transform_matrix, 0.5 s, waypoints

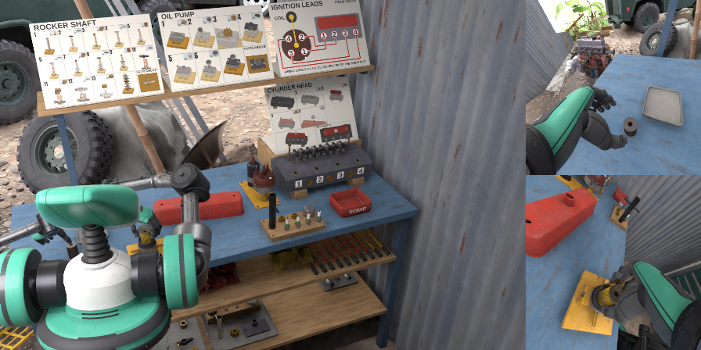R 492 -64 106, -1 0 -100, 3 -100 0, 47, tips 15 17 124, 21 77 126, 4 79 126, -13 71 122, -28 73 109. L 506 228 108, 37 -27 -89, -59 -81 0, 63, tips 15 -8 125, 21 -86 126, 4 -85 125, -13 -86 122, -27 -87 110. Base. Camera -976 -265 1186, 85 -13 -51, -15 -99 0
right matrix: 1.000 0.025 -0.006 0.492 0.025 -1.000 0.002 -0.064 -0.006 -0.002 -1.000 0.106; gripper: 0.047; thumb: 0.015 0.017 0.124; index: 0.021 0.077 0.126; middle: 0.004 0.079 0.126; ring: -0.013 0.071 0.122; little: -0.028 0.073 0.109
left matrix: 0.721 -0.585 0.372 0.506 -0.521 -0.811 -0.267 0.228 0.458 -0.001 -0.889 0.108; gripper: 0.063; thumb: 0.015 -0.008 0.125; index: 0.021 -0.086 0.126; middle: 0.004 -0.085 0.125; ring: -0.013 -0.086 0.122; little: -0.027 -0.087 0.110
base: 0.000 0.000 0.000

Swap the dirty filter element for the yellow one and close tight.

right matrix: 0.838 -0.545 -0.010 0.490 -0.545 -0.838 -0.004 -0.067 -0.006 0.009 -1.000 0.106; gripper: 0.032; thumb: 0.018 0.055 0.112; index: 0.020 0.056 0.121; middle: 0.005 0.064 0.122; ring: -0.013 0.069 0.122
left matrix: 0.720 -0.586 0.373 0.505 -0.521 -0.811 -0.268 0.227 0.459 -0.001 -0.889 0.109; thumb: 0.015 -0.008 0.124; index: 0.021 -0.085 0.126; ring: -0.012 -0.086 0.122; little: -0.028 -0.091 0.108
